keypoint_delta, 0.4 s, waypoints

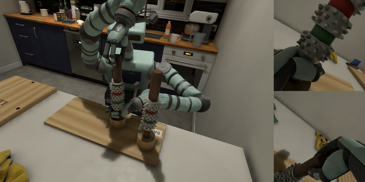R -47 181 449, 3 100 0, -55 1 -83, 23, tips 13 22 104, 18 58 105, 3 57 104. L -92 404 462, -98 16 8, 8 0 100, 0, tips 18 -51 90, 19 -32 64, 5 -27 62. Base. Camera 1360, 5 54 84, 100 -8 0

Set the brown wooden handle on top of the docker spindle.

R500505498480500516521500491t500497500i500503500m500503500 L501499499501501500500501500t504482484i499502498m500500497 B500500500
